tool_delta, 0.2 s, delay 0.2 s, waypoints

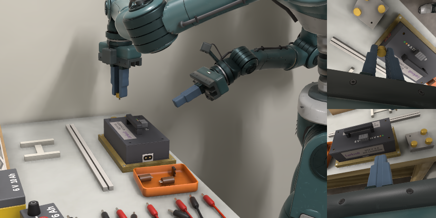R 48 352 1181, -82 46 -33, -38 -1 92, 0. L -103 327 1177, 0 100 1, 73 1 -68, 16. Base. Camera 451, 1 30 95, 100 -3 0

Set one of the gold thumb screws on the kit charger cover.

R500500499501501500501 L441583499499500469493 B499500500
